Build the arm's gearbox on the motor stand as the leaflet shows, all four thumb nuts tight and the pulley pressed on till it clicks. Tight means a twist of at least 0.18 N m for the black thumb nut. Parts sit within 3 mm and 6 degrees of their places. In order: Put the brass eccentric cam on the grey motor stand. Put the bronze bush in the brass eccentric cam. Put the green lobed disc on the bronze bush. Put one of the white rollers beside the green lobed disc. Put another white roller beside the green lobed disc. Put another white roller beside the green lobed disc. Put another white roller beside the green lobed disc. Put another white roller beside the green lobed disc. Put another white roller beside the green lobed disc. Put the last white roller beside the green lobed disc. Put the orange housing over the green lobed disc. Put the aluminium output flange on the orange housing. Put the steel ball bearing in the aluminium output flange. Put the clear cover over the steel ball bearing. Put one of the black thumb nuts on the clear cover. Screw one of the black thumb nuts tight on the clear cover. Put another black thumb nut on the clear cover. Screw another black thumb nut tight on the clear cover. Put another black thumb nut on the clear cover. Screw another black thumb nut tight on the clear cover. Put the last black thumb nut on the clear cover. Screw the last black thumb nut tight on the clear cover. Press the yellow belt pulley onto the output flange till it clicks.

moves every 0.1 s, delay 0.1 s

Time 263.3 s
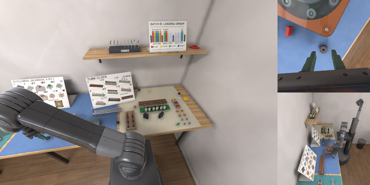C541 R334676326500600501561501421040e405563300 E491541

R501517500
R501514500
R501510500
R501507500
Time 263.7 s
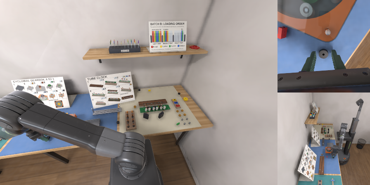C541 R334683326500600501561501421040e403567300 E491541

R501503500
hold
hold
R499499500
R498499499
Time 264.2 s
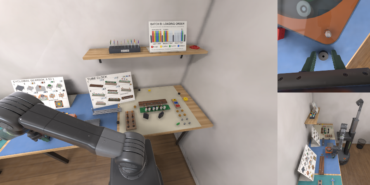C541 R334684326500600501561501421040e402568300 E491541

hold
hold
hold
R501499500499500500460
hold
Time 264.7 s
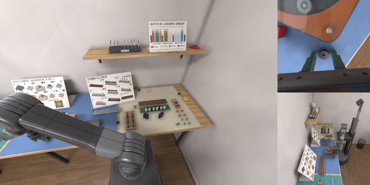C541 R334684326500600501561501421040e402568300 E491541

hold
hold
hold
hold
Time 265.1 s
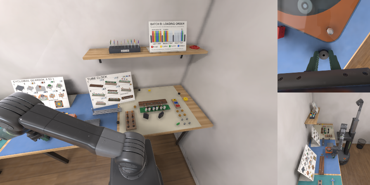C541 R334684326500600500561500421024e402568300 E491541

hold
hold
R501493500
R501485500
R501477500
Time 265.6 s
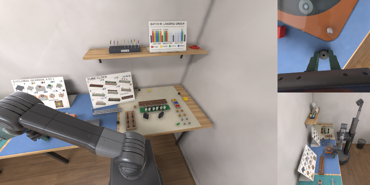C541 R334682326500600500561500421024e403567300 E491541

R500472500
R500463500
R501458499500499500500
R502460500500494500500
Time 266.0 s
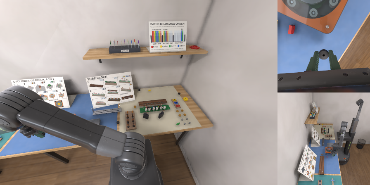C541 R334666326499600500562501421024e408558299 E491541

R503466501500489499500
R504475502500486499500
R505482503500484500500
R506487503500484500500
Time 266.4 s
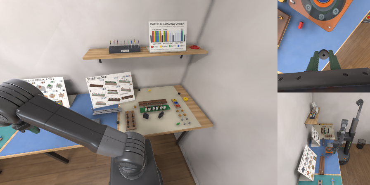C541 R334651318500600500577500436024e412549291 E491541

R508490503500484500500
R509493504500484500500
R510495505500484500500
R511497505500484500500
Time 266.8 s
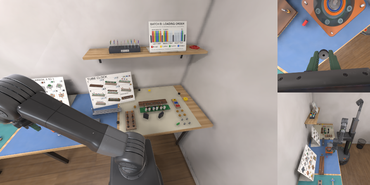C541 R338651328500600500590500456024e415550300 E491541

R511498505500484500500
R511499505500484500500
R511499506500484500500
R511500506500484500500
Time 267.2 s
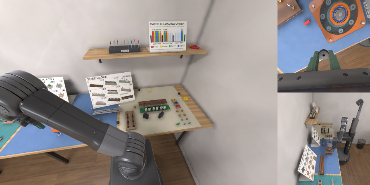C541 R342647323500600500598500480024e418543293 E491541

R512500506500484500500
R512500506500484500500
R511502506500484500500
R510507504500487500500
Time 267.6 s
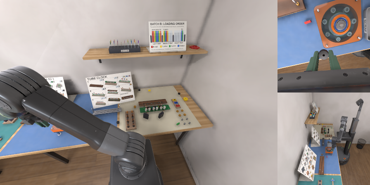C541 R346648325500600500600500502024e420542294 E491541

R507512503500491500500
R504514501500495500500
R502513500
R501506500
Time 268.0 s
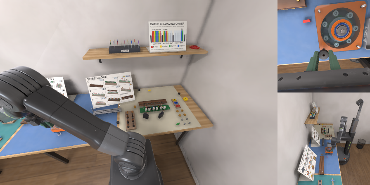C541 R348654326500600500599500514024e419543295 E491541

hold
R501499500
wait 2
R501499499
R501499498
hold
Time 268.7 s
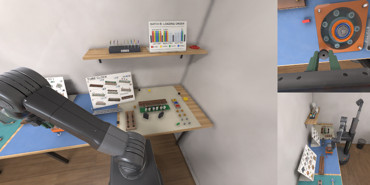C541 R348654326500600500599500514024e419543295 E491541

hold
R502500499
R502501499
R501502499
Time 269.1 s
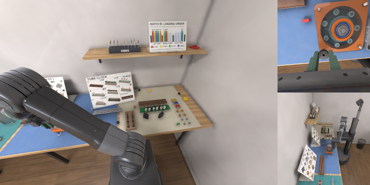C541 R349655325500600500599500514024e419543295 E491541

R501502500
R501502500
R502502500
R501502500
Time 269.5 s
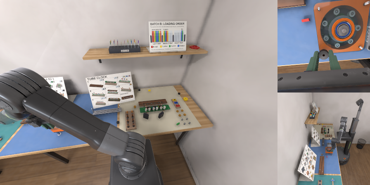C541 R349656325500600500599500514024e418543295 E491541

R501502500
R501503500
hold
R501501499
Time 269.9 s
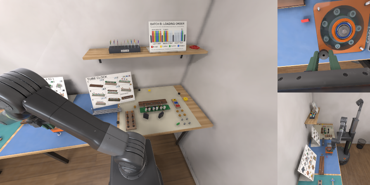C541 R349657326500600500599500514025e418544295 E491541

hold
R501502499
hold
R501499500
hold
hold
hold
hold
hold
R501499499500500500504
hold
hold
hold
hold
hold
hold
R501499500
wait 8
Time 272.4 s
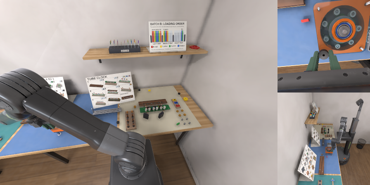C541 R349657326500600500599500514025e418544295 E491541

hold
R501499500500501500500
R501499500500507500500
R501499500500513500500
R501499500500515500500
R501499500500515500500
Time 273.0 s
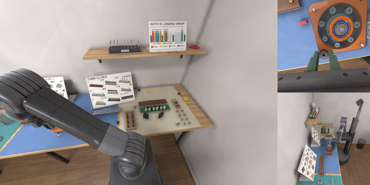C541 R349657326500600500600500498025e418544295 E491541

R501499500500515500500
R501499500500515500500
R501499500500515500500
R501499500500515500500
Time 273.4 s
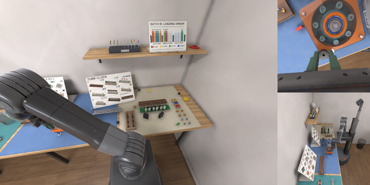C541 R349657326500600500597500475025e418544295 E491541

R502499500500515500500
R502499500500515500500
R502499500500515500500
R501499499500515500500
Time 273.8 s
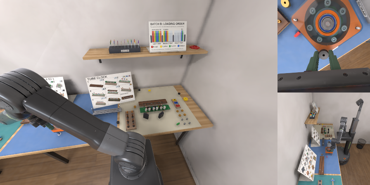C541 R349661334500600500589500455025e418548303 E491541

R501499499500515500500
R501499499500515500500
R501499500500515500500
R501499500500515500500
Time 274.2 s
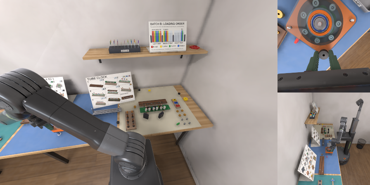C541 R349661334500600500575500434025e418548303 E491541

R501499500500515500500
R501499500500514500500
R501499500500508500500
hold
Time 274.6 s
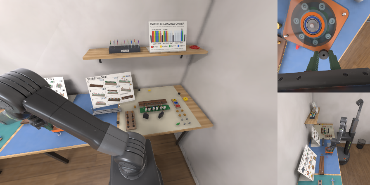C541 R348657326500600500562500422025e418544295 E491541

hold
R501499500500500500514
hold
hold
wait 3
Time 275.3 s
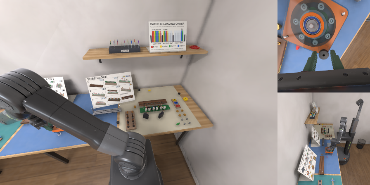C541 R348657326500600500562500421039e418544296 E491541

hold
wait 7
R501499500500497500500
R501499500500486500500
R501500500500475500500
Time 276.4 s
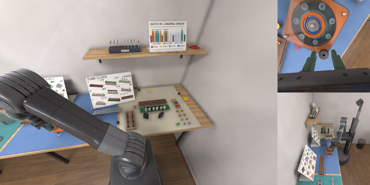C541 R348657326500600500569500428039e418544296 E491541

R502500500500470500500
R502499500500470500500
R501499500500470500500
R501499500500470500500
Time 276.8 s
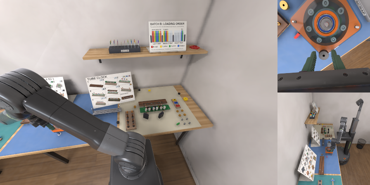C541 R349657326500600500594500466039e418544296 E491541

R501499500500470500500
R501499500500469500500
R501499499500469500500
R501499499500470500500
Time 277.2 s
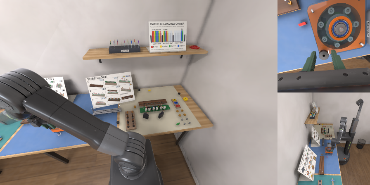C541 R348657326500600500599500512039e418544295 E491541

R502499500500470500500
R502500500500470500500
R501500500500470500500
R500499500500470500500
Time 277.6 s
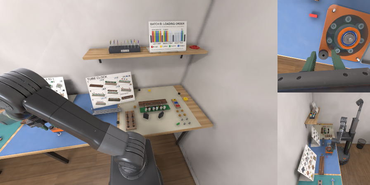C541 R349657326500600500584500555039e418544295 E491541

R500499500500470500500
R501499500500470500500
R501499500500470500500
R501499500500473500500
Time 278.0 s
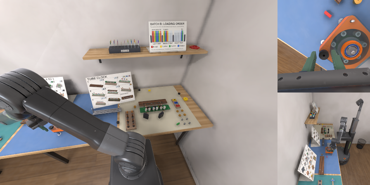C541 R348657326500600500550500586039e418544295 E491541

R501500500500484500500
hold
R502499500500499500500
hold
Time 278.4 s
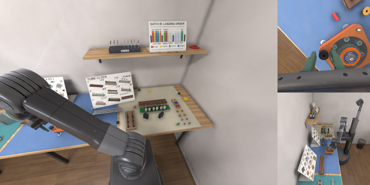C541 R348657326500600500537500593039e418544295 E491541

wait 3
R501500500500500500493
hold
hold
R501499499500500500504
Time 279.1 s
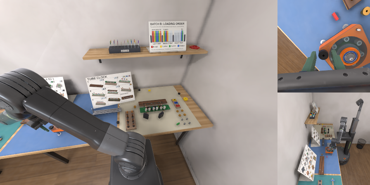C541 R348657326500600500537500593039e418544295 E491541

hold
R501499500500500500493
hold
hold
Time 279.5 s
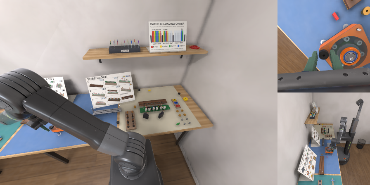C541 R348657326500600500537500593033e418544295 E491541

hold
R501499500500500500493
hold
hold
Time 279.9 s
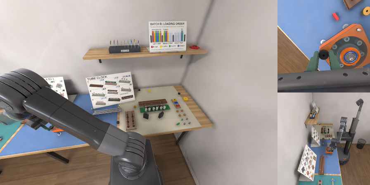C541 R348657326500600500537500593025e418544295 E491541

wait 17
R501499500500504500500
R501499500500516500500
R501499500500528501500
R501499500500533501500
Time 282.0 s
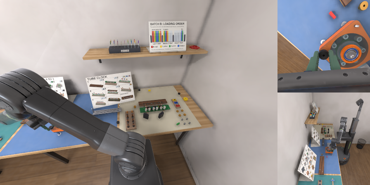C541 R348657326500600500557500582025e418544295 E491541

R501499500500534500500
R501499500500534500500
R501499500500534500500
R501499500500534500500
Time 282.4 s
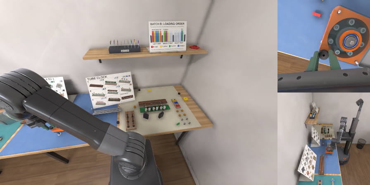C541 R349657326500600500590500543025e418544296 E491541

R501499500500534500500
R501499500500534500500
R501499500500534500500
R501499500500534500500
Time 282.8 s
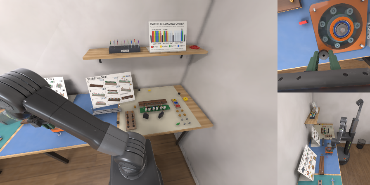C541 R349657326500600500600500492025e418544296 E491541

R501499500500534500500
R501499500500534500500
R501499500500534500500
R501499500500531500500
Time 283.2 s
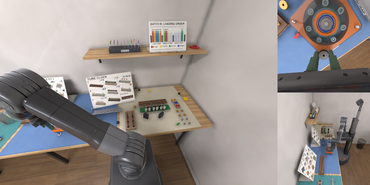C541 R349657326500600500582500443025e418544296 E491541

R501499500500518500500
hold
R501499500500501500500
hold
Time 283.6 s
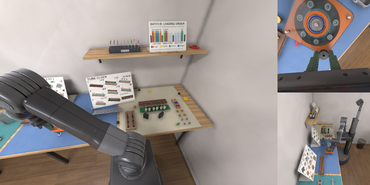C541 R349657326500600500572500431025e418544296 E491541

hold
R501499500500500500515
R501499500500500500514
hold
hold
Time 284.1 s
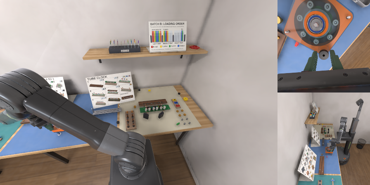C541 R349657326500600500572500431040e418544296 E491541

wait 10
R501499500500500500493
hold
hold
hold
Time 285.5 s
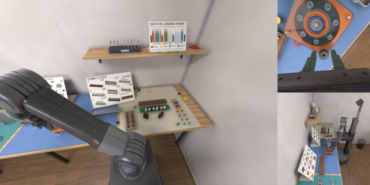C541 R349657326500600500572500431032e418544296 E491541

R501499500500500500493
hold
R501499500500500500493
hold
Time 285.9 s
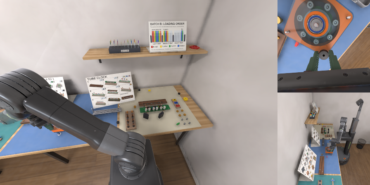C541 R349657326500600500572500431025e418544296 E491541

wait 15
R501499500501501501500
R501499500501507500500
R501500500500513500500
R501500500500515500500
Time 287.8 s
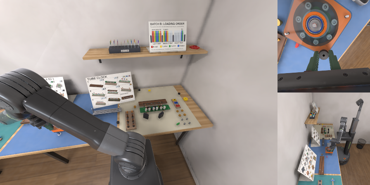C541 R349657326500600500565500424025e418544296 E491541

R501500500500515500500
R501499500500515500500
R501499500500515500500
R501499500500515500500
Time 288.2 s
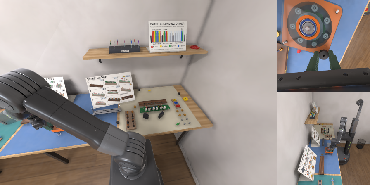C541 R349657326500600500546500411025e418544296 E491541

R501499500500515500500
R501499500500514500500
R501499500500508500500
hold
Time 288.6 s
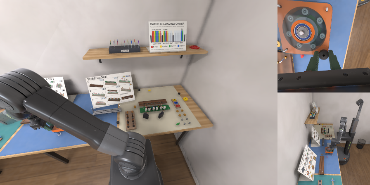C541 R349657326500600500528500404025e418544296 E491541

hold
R501499500500500500515
R501499500500500500514
hold
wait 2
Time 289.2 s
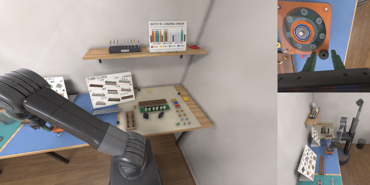C541 R349657326500600500528500404039e418544296 E491541

hold
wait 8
R501499500500497500500
R501499500500486500500
R501500500500475500500
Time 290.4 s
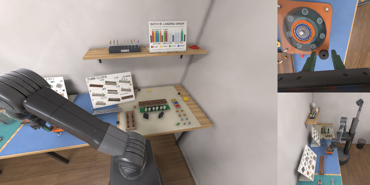C541 R349657326501600500537500407039e418544296 E491541

R501500499500470500500
R501499499500469500500
R501499500500470501500
R501499500500470501500
